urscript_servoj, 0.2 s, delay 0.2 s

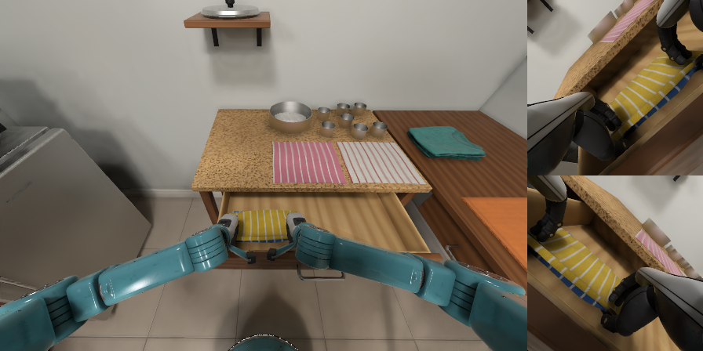R joints 47 30 -73 118 5 -88 75, 450 -87 699, 2 0 -100, 100 -1 2, 26, tips 16 27 124, 21 67 125, 4 69 125. L joints 40 30 -66 120 2 -88 69, 445 95 699, 2 0 -100, -100 1 -2, 26, tips 15 -27 124, 21 -67 125, 4 -69 125. Torso joints 204. Base. Head 0 47. Camera 193 0 1256, 68 0 -73, 0 -100 0
servoj([0.8184, 0.5287, -1.2721, 2.0602, 0.0820, -1.5371, 1.3154]) # right
rq_move(186) # right
set_thumb([0.016, 0.027, 0.124]) # right
set_index([0.021, 0.067, 0.125]) # right
set_middle([0.004, 0.069, 0.125]) # right
servoj([0.7031, 0.5298, -1.1539, 2.0912, 0.0350, -1.5287, 1.2037]) # left
rq_move(186) # left
set_thumb([0.015, -0.027, 0.124]) # left
set_index([0.021, -0.067, 0.125]) # left
set_middle([0.004, -0.069, 0.125]) # left
set_torso([0.204])
set_base([0.000, 0.000, 0.0000])
set_head([0.0004, 0.8192])

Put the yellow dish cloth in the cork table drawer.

rq_move(204) # right
set_thumb([0.016, 0.035, 0.122]) # right
set_index([0.021, 0.062, 0.123]) # right
set_middle([0.004, 0.066, 0.124]) # right
rq_move(192) # left
set_thumb([0.015, -0.026, 0.124]) # left
set_middle([0.004, -0.068, 0.125]) # left
set_head([0.0004, 0.8222])
